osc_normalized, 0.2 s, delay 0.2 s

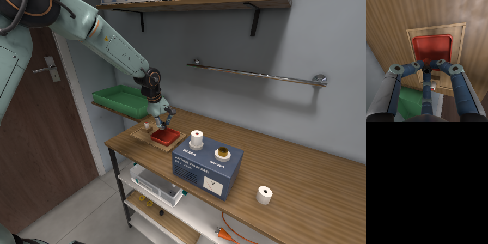R 538 -161 96, 32 -9 -94, -56 78 -27, 16, tips 0 -16 146, 13 8 146, -15 8 146. Base. Camera -73 -426 486, 83 23 -50, 28 -96 2

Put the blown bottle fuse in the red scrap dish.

[0.022, -0.009, -0.080, -0.013, 0.005, 0.014, 0.98, 0.000, 0.000, 0.000, 0.000, 0.000, 0.000, 0.000, 0.000, 0.000, 0.000, 0.000, 0.000]
